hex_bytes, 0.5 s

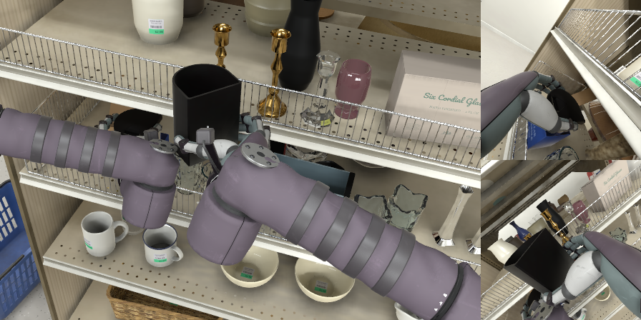R -16 542 675, -52 31 80, 84 0 55, 86, tips 15 -7 140, 21 94 141, 3 94 141, -13 95 136, -27 92 121. L -158 699 867, 26 24 94, 97 -3 -26, 84, tips 20 -9 144, 28 -98 143, 4 -118 141, -13 -118 135, -29 -115 116. Camera 1677, 4 66 75, 100 -6 0

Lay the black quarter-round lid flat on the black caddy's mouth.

8008008008008008005FC8008008008008008008008008008008008008008008009DE93D3096307AB860668800800800800800800800800800800800800800800800
